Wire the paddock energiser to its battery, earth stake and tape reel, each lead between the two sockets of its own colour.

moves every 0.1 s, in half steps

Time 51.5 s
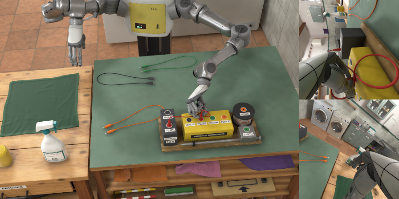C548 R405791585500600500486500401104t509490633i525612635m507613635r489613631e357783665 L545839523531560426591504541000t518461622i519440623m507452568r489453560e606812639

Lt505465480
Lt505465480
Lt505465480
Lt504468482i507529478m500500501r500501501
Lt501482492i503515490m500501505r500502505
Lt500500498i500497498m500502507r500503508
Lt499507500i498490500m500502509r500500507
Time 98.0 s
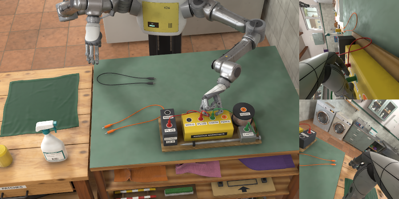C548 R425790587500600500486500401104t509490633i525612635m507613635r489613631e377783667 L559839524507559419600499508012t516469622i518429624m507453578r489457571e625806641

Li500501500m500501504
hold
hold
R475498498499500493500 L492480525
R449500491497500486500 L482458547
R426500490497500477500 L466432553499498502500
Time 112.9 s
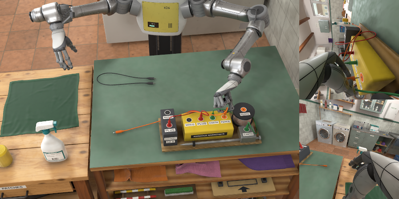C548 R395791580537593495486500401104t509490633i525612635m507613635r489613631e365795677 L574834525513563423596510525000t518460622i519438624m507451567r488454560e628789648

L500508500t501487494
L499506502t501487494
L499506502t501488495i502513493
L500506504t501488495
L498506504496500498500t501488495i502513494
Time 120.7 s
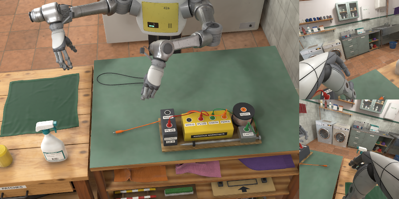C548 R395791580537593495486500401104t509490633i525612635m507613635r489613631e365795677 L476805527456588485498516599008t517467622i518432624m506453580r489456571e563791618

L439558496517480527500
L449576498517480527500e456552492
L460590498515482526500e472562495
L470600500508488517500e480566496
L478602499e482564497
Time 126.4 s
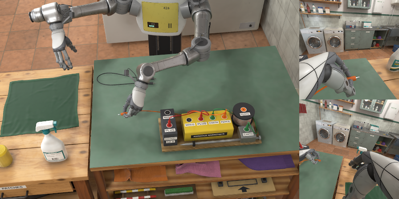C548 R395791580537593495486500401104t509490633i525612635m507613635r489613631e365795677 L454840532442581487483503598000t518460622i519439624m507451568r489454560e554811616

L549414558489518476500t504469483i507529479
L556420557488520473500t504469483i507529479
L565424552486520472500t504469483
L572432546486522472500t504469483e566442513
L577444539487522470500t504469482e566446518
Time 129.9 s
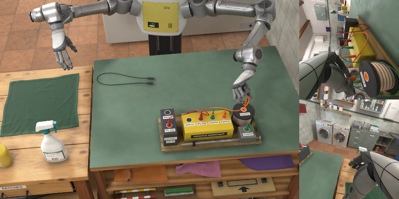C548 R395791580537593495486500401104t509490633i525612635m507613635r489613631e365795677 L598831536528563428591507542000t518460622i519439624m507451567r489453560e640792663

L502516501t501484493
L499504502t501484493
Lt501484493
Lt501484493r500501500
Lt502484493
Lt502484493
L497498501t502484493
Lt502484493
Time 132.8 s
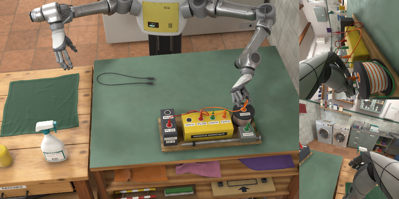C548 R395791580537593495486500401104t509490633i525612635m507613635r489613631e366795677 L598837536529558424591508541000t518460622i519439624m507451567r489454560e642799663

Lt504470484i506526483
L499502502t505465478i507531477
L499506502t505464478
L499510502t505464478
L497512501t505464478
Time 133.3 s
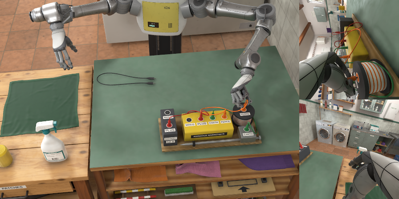C548 R395791580537593494486500401104t509490633i525612635m507613635r489613631e366795677 L598837536529557424591508541000t518460622i519439623m507451567r489454560e642799663

L497512501t505464478
L497516501t505464478
L499518502t505464478
L500520500t505464478
Lt505464478
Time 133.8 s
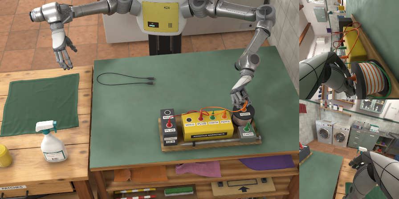C548 R395791580537593494486500401104t509490633i525612635m507613635r489613631e366795677 L598839536529557423591508540000t518460622i519439623m507451567r489454560e643801663

L500516500t505464478
Lt505464478
Lt505465479i508531475
Lt505465479
Lt505465479
Lt505465479
L500508500t505465479
L500496500t505465479e495488496
L500494500t505465479
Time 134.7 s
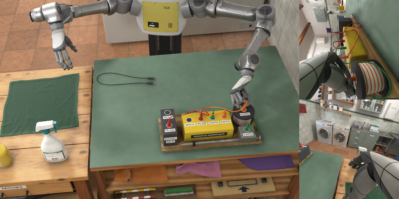C548 R395791580537593494486500401104t509490633i525612635m507613635r489613631e366795677 L598839536529558424591507541000t518460622i519439623m507451567r489454560e642800663

Lt505465479
L499494502t505465479i508531476
Lt505465479
Lt505465479
Ri499500500m500497500 Lt505465479
Ri497500500m499479497r499486501 Lt505465479
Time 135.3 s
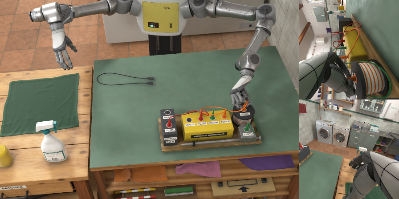C548 R395791580537593495486500401104t509490633i525612635m507612635r489613631e366795677 L598839536529558424591507541000t518460622i519439623m507451567r489454560e642799663

Ri494500500m499449481r499458493 Lt505465479
Ri493500499m500441454r500435464 Lt505465479
Rm501460451r501449445 Lt505465479
Rm501486467r502475454 Lt505465479
Rm501499489 Lt505465479
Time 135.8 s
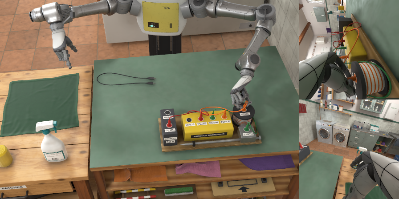C548 R395791580537593495486500401074t509490633i517612634m506547584r489543581e366795677 L598839536529558424591507541000t518460622i519439623m507451567r489454560e642799663

Rm500500496r501499493 Lt505465479
Rr500501495 Lt505465479
Lt505465479
Lt505465479
Lt505465479
L499498502500500500500t505465479
Lt505465479
Lt505465479
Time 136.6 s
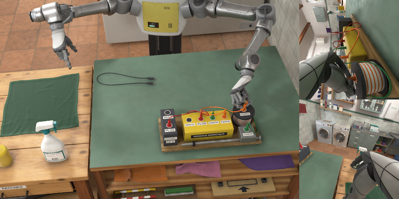C548 R395791580537593495486500401074t509490633i517612634m506547580r489544572e366795677 L598839536529558424591507540000t518460622i519439623m507451567r489454560e642799663

Lt505465479
Lt504471485i506526482
Lt501488495i502511494
Lt500501500i500500501
Li500499500
hold
Lt500500499i500499499
Lt500502500i500498500
Lt499506500i499494500m500501503r500501503
Lt499507500i499492500m500502507r500502506
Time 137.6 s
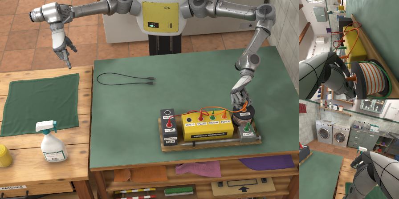C548 R395791580537593495486500401074t509490633i517612634m506547580r489544572e366795677 L598839536529558424591507541007t517466622i518433624m507452569r489454562e642799663

Lt499504500i499495500m500502508r500503507
Lm500501508r500502507
Lm500499506r500501505
hold
Lr500500502
hold
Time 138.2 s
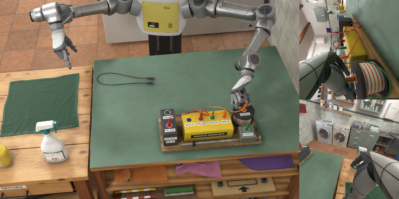C548 R395791580537593495486500401074t509490633i517612634m506547580r489544572e366795677 L598839536529558424591507541011t516469622i518430624m507453579r489457570e642799663

hold
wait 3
L490478524
L482458542499498502500
L478442547505494509500
L481440535513488514500
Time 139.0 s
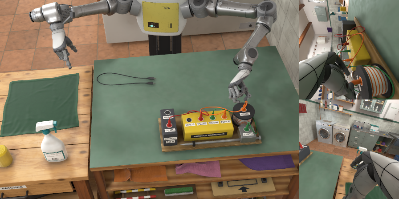C548 R395791580537593495486500401074t509490633i517612634m506547580r489544572e366795677 L595832542529559425590509542011t516469622i518430624m507453580r489457571e644796667

L484444522517484520500
L486450513520482524500
L490452509521482527500
L492452508522482525500
L493456506520482524500
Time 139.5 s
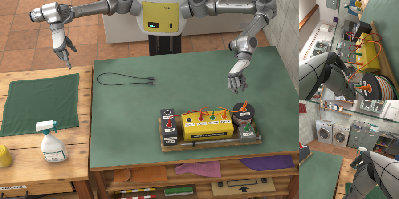C548 R395791580537593495486500401074t509490633i517612634m506547580r489544572e366795677 L592821546526575439581517556011t516469622i518430624m507453580r489457571e642788667

L494458504520480524500
L495460502520480524500
L493460501519480526500
L492462503519482526500
L492464503520482524500
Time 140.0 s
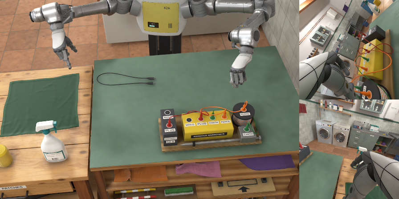C548 R395791580537593495486500401074t509490633i517612634m506547580r489544572e366795677 L590811547515590460564522574011t516469622i518430624m507453580r489457571e638785663

L489462504520482524500
L487466505520482524500
L486466507520480524500e480482481
L484468506520480524500e478482480
L482468507520482524500e478484480
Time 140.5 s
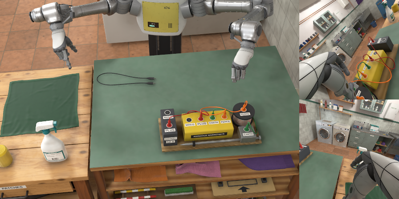C548 R395791580537593495486500401074t509490633i517612634m506547580r489544572e365795677 L586804549501597477547520586011t516469622i518430624m507453580r489457571e634780659

L483472510521482527500
L480472511519482526500
L477474512520480524500
L473474512520480524500
L470474513520482524500
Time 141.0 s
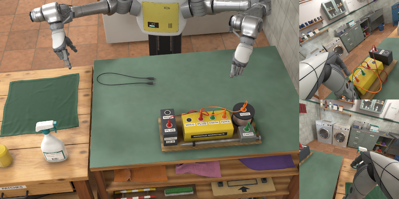C548 R395791580537593495486500401074t509490633i517612634m506547580r489544572e366795677 L579797552479598495526510596011t516469622i518430624m507453580r489457571e630778656

L467476516520482524500
L464476517518482523500
L464478519513488516500
L466482518507494509500
L478488510
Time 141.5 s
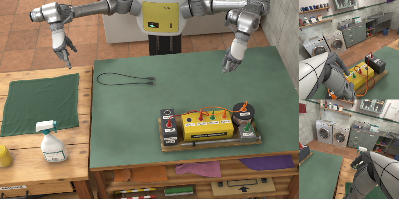C548 R395791580537593495486500401074t509490633i517612634m506547580r489544572e366795677 L569791556463593504513501599011t516469622i518430624m507453580r489457571e628776655

L491494505
hold
hold
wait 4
R504498502501500498500
R508496501500500496500
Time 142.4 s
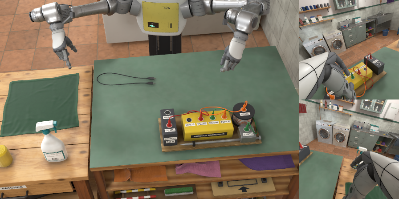C548 R395791580537593495486500401074t509490633i517612634m506547580r489544572e366795677 L568791556463593505513500599011t516469622i518430624m507453580r489457571e628775655

R520492500499502491500
R533488499498504484500e504502491
R546484498499504476500e504502495
R557482498500506470500e504502491
R570478499503508462500e506506487
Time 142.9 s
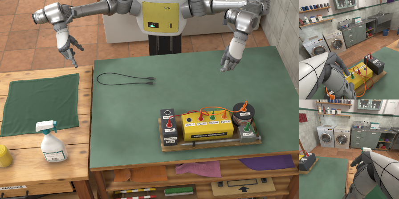C548 R405788579552585493483502401074t509490633i517612634m506547580r489544572e366795676 L568791556463593505513500599011t516469622i518430624m507453580r489457571e628775654

R580472502506508455500e507506490
R587466505509508447500e507508490 Le493500495
R593460507514510441500e507506490
R597454511522510433500e505510489
R598452516529510428500e505514489
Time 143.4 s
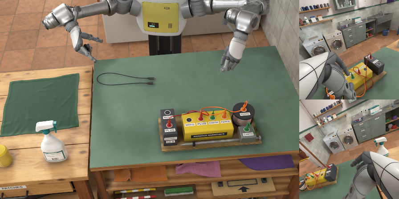C548 R429778580585553495480523405074t509490633i517612634m506547580r489544572e367796674 L568791556463593505513500599011t516469622i518430624m507453580r489457571e628775655

R596448519538510423500e506516487
R594446520548508418500e508514486
R587444520559506414500e508514486
R577446518570506413500e508514486
R565450515582504411500e509514484
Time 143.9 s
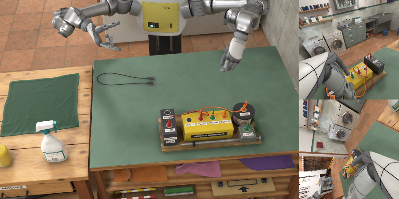C548 R453761584599485495507569428074t509490633i517612634m506547580r489544572e368798672 L568791556463593505513500599011t516469622i518430624m507453580r489457571e628775655

R557458509591502410500e509514484
R548470501601500412500e509516484
R536480492611498413500e509518484
R519488480620496408500e504518491
R491494466624500403500e498516499
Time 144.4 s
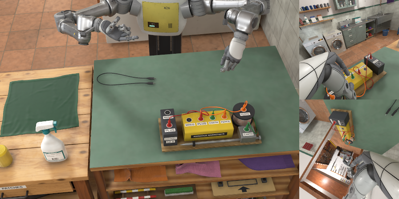C548 R463752581564440453569572503074t509490633i517612634m506547580r489544572e369801669 L569791556463593505513500599011t516469622i518430624m507453580r489457571e628775655

R458506451622508404500e488516512
R437518445617514409500e486508518
R436526446613514414500e488496517
R455530457612512415500
R481534472611508419500
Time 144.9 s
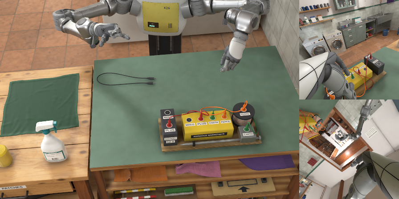C548 R449759565522487403594477525074t509490633i517612634m506547580r489544572e367801674 L568791556463593505513500599011t516469622i518430624m507453580r489457571e628775655

R505536489609506423500
R520542504609504429500e506466501
R532550518606504435500e510466498
R538558534605506443500e510468498
R540560543600508449500e509468499
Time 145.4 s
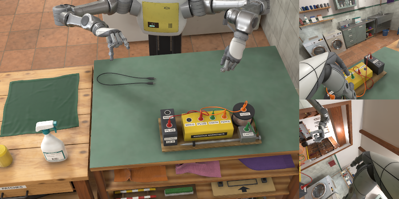C548 R455774567534559427561427469074t509490633i517612634m506547580r489544572e368793674 L569791556463593505513500599011t516469622i518430624m507453580r489457571e628775655

R542560555594508458500e508468501
R541558561589508464500e508470501
R539552567583510473500e509472499
R534546567576510480500e509474499
R530542567567510485500e507482499
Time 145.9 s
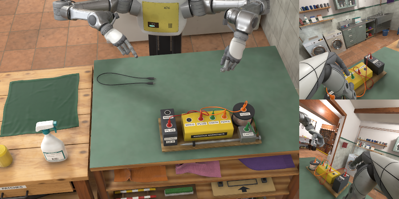C548 R466790585553583481536458417074t509490633i517612634m506547580r489544572e369786675 L568791556463593505513500599011t516469622i518430624m507453580r489457571e628775655

R525534563558508488500e507484499
R519528556550508491500e507484499
R514522548541506496500
R511518540533504499500
R509512530522502499500
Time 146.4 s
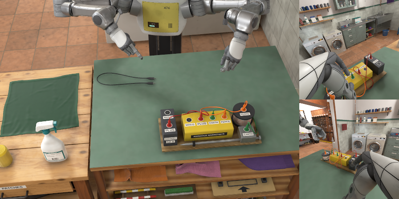C548 R472798599559580512528494404074t509490633i517612634m506547580r489544572e370782676 L569791556463593505513500599011t516469622i518430624m507453580r489457571e628775655

R505504519513502499500
hold
R498498504
hold
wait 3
R497500503
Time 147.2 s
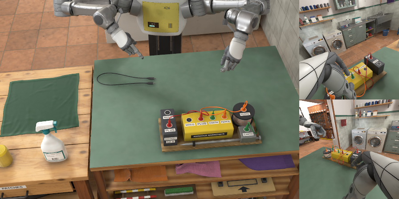C548 R472799601559579517527500404074t509490633i517612634m506547580r489544572e370782676 L569791556463593505513500599011t516469622i518430624m507453580r489457571e628775655

R495500502
hold
hold
hold
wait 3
R498524504t500503501i499493502
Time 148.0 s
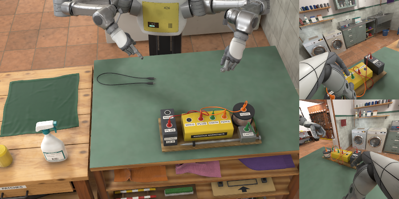C548 R472799601559579516527500404074t509490633i517612634m506547580r489544572e370782676 L569791556463593505513500599011t516469622i518430624m507453580r489457571e628775655

R498552504t501507501i499490502
R499576502t502510501i500487501
R499586502t502511500i500489500
R500594504t501509500i500490497e491538496
R498596504t502509498i500491494e490538498
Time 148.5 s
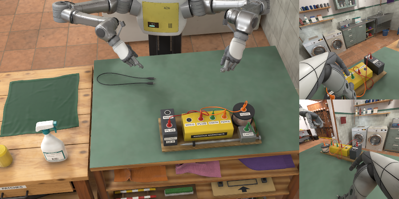C548 R472820602559579517527500404049t511504634i516593634m506547580r489544572e367790676 L568791556463593505513500599011t516469622i518430624m507453580r489457571e628775655

R498594504t502509494i500490491
R499590502t502510491i500491491
R499582502t503510490i501491494
R501574503t502510493i501490497
R501562503t502509497i501490500
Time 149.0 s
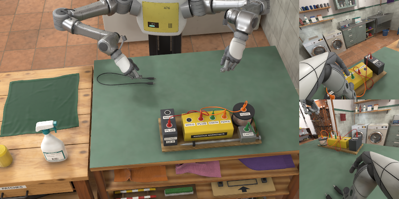C548 R472842602559579517527500404025t515521622i517577624m506547580r489544572e366801675 L568791556463593505513500599011t516469622i518430624m507453580r489457571e628775655

R501548503t501507499i501490500
R499526502i501495500
Rt501504500i501496500
Rt501505500
R498498504i500498500
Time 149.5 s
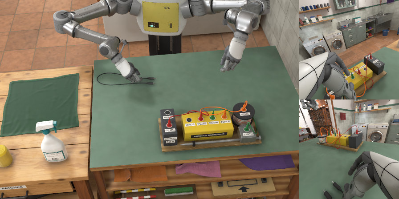C548 R472847602559579517527500404013t516529622i518569624m506547580r489544572e365805674 L569791556463593505513500599011t516469622i518430624m507453580r489457571e628775655

Rt501505500
R503502503t500503499i500496498r500500499
R521516507500506500500t500501500i500499500
R540534513500512500500t500502500i500498499
R551546518500514500500t500508498i501492497m500500498r500500498
